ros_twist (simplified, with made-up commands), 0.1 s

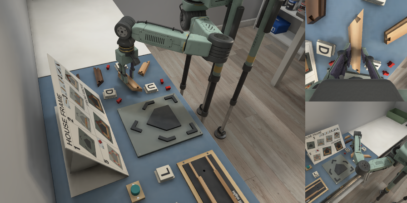R 625 122 54, 0 0 -100, -98 -21 0, 27. Base. Camera 895 918 755, -32 -62 -72, -91 42 4

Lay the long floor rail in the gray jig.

twist: {linear: {x: -0.062, y: 0.134, z: 0.120}, angular: {x: 0.01, y: -0.01, z: -0.11}}
gripper: {position: 0.001}
cmd_vel: {linear: {x: 0.000, y: 0.000}, angular: {z: 0.00}}
